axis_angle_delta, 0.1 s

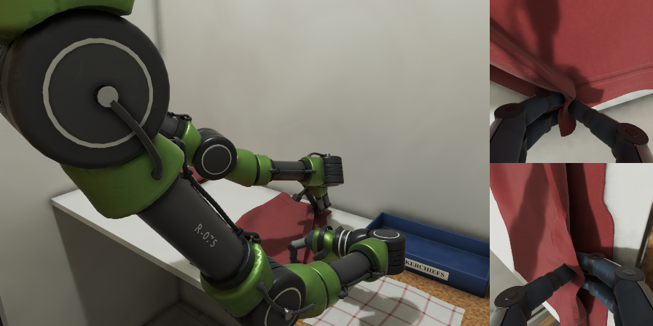R 533 56 35, -25 64 -73, 41 -61 -67, 0, tips 0 -4 142, 12 6 145, -12 7 145. L 785 283 32, 37 28 -89, -9 96 27, 0, tips 0 5 142, 12 -9 145, -12 -10 146. Base. Camera 48 -574 588, 46 82 -34, 87 -49 -1

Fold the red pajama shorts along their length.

right position: 0.2 -0.3 -0.3; rotation: 0.91 0.40 -0.07 7.1; thumb: 0.0 2.2 -1.4; index: 0.0 -2.0 -1.1; middle: 0.0 -2.0 -1.0
left position: 0.0 0.0 0.0; thumb: 0.0 -0.8 -0.4; index: 0.0 0.8 -0.4; middle: 0.0 0.9 -0.4
base: 0.0 0.0 0.0
